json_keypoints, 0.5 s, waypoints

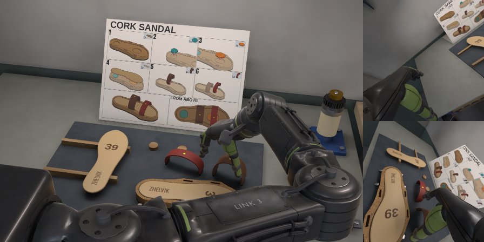R 533 -328 87, 1 -3 -100, 60 80 -2, 96, tips 15 -10 124, 24 100 126, 6 103 126, -10 40 66, -21 39 59. L 410 340 268, 0 0 -100, -100 0 0, 96, tips 15 12 123, 21 -106 124, 4 -106 125, -13 -107 122, -28 -104 102. Base. Camera -274 -358 790, 80 12 -59, 16 -99 1
{"right": {"points": [531.9, -324.2, 207.1, 498.5, -374.7, 88.4, 568.2, -282.0, 86.0], "thumb": [15.1, -9.6, 123.8], "index": [23.5, 99.8, 126.2], "middle": [6.3, 103.4, 125.6], "ring": [-9.9, 40.3, 66.0], "little": [-21.2, 39.2, 59.3]}, "left": {"points": [409.6, 340.6, 388.4, 351.6, 340.4, 268.4, 467.6, 340.6, 268.4], "thumb": [15.0, 12.0, 123.1], "index": [21.1, -105.6, 124.2], "middle": [4.0, -106.2, 125.3], "ring": [-12.6, -106.9, 121.5], "little": [-28.1, -104.4, 102.2]}, "base": [0.0, 0.0, 0.000]}

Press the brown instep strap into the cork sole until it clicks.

{"right": {"points": [558.6, -352.6, 213.0, 543.1, -407.5, 92.5, 574.5, -295.9, 93.5], "thumb": [15.1, -10.0, 124.4], "index": [23.8, 103.2, 125.0], "middle": [6.3, 103.6, 125.5], "ring": [-9.9, 40.5, 66.1], "little": [-21.0, 39.1, 59.3]}, "left": {"points": [409.4, 340.7, 388.4, 351.4, 340.3, 268.5, 467.4, 340.5, 268.4]}, "base": [0.0, -0.1, 0.000]}
